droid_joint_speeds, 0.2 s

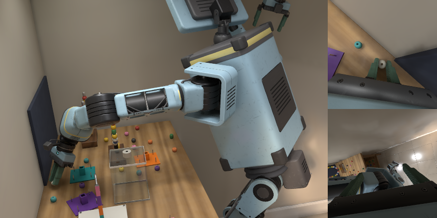R joints 162 -2 26 126 23 110 79, 32 -380 483, 35 -1 -94, -77 -57 -28, 110. L joints 114 52 -123 80 -115 68 -68, 563 510 35, 16 48 -86, 95 -31 0, 22. Torso joints 451. Base. Camera -442 1252 765, 51 -78 -37, -85 -52 -6

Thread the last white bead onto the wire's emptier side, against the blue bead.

[-0.01, 0.00, 0.00, 0.00, 0.00, 0.00, 0.00, 0.00, 0.45, 0.25, 0.08, 0.63, -0.03, 0.27, -0.37, 1.00, 0.000, 0.000, 0.000, 0.00]
